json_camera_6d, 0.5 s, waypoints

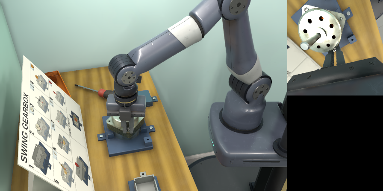R -48 104 991, 2 77 64, 100 2 -6, 10. Base. Camera 791, -1 -77 -63
{"arm": {"position": [-0.048, 0.104, 0.991], "rotation": [0.060, -0.640, 0.766, 0.998, 0.024, -0.058], "gripper": 0.010}, "base": [0.000, 0.000, 0.000]}

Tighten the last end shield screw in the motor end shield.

{"arm": {"position": [-0.046, 0.103, 0.991], "rotation": [-0.374, -0.591, 0.714, 0.927, -0.250, 0.279], "gripper": 0.025}, "base": [0.000, 0.000, 0.000]}
